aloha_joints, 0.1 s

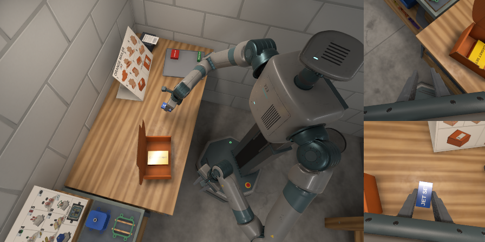R joints 8 39 -26 125 20 -105 77, 469 -351 126, 26 -23 -94, -64 -77 1, 39. L joints 31 38 -65 135 26 -105 101, 435 174 157, 33 4 -94, 43 -89 11, 36. Torso joints 926. Base. Camera 614 305 1329, -15 -40 -90, -96 28 4
[0.541, 0.667, -1.130, 2.360, 0.461, -1.836, 1.759, 0.28, 0.133, 0.682, -0.458, 2.187, 0.346, -1.835, 1.337, 0.30, 0.926, 0.000, 0.000, 0.000]

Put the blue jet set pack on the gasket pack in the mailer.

[0.541, 0.668, -1.130, 2.360, 0.461, -1.835, 1.759, 0.28, 0.279, 0.567, -0.586, 2.124, 0.325, -1.868, 1.243, 0.29, 0.926, 0.000, 0.000, 0.000]
